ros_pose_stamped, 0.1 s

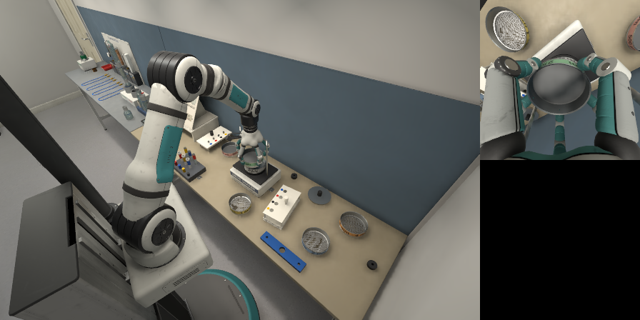R 541 261 979, 0 0 -100, 98 21 0, 98, tips 0 -59 147, 54 -18 147, 33 45 146, -33 45 146, -55 -19 147. Base. Camera 139 -397 1696, 33 64 -69, 85 -53 -9
pose: {position: {x: 0.5412, y: 0.2612, z: 0.9790}, orientation: {x: 0.627, y: 0.779, z: -0.002, w: 0.000}}
gripper: {position: 0.0982}
thumb: {thumb_x: 0.0000, thumb_y: -0.0594, thumb_z: 0.1467}
index: {index_x: 0.0543, index_y: -0.0184, index_z: 0.1465}
middle: {middle_x: 0.0331, middle_y: 0.0449, middle_z: 0.1465}
ring: {ring_x: -0.0334, ring_y: 0.0451, ring_z: 0.1465}
little: {little_x: -0.0552, little_y: -0.0189, little_z: 0.1465}
base: {forward: 0.0000, left: 0.0000, turn_left: 0.000}

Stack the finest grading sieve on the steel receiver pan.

pose: {position: {x: 0.5448, y: 0.2615, z: 0.9779}, orientation: {x: 0.627, y: 0.779, z: -0.001, w: 0.000}}
gripper: {position: 0.0834}
thumb: {thumb_x: 0.0000, thumb_y: -0.0499, thumb_z: 0.1459}
index: {index_x: 0.0353, index_y: -0.0109, index_z: 0.1435}
middle: {middle_x: 0.0213, middle_y: 0.0305, middle_z: 0.1436}
ring: {ring_x: -0.0219, ring_y: 0.0308, ring_z: 0.1436}
little: {little_x: -0.0354, little_y: -0.0113, little_z: 0.1435}
